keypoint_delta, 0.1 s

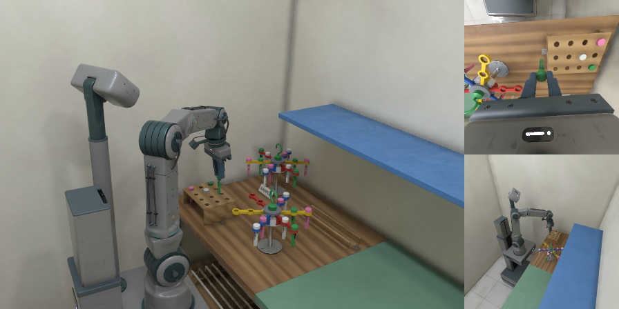R -25 711 1441, 9 99 7, -54 -1 84, 20. Base. Camera 934, 1 40 92, 100 -3 0

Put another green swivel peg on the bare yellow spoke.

R535489460489500516511500482 B500500500
